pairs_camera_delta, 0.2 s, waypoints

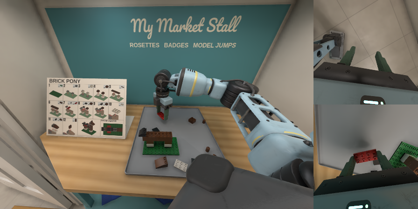R 31 56 594, 1 85 52, 51 44 -73, 63. L -92 1091 175, 23 93 30, -71 37 -60, 60. Base. Head -45 31. Camera 1286, 0 -86 -52

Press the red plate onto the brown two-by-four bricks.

R: position x=-17 y=+8 z=-64 rotation rx=+0.0 ry=+10.0 rz=+6.6 grip=-10 | base forward=+0 left=+0 turn_left=+0.0
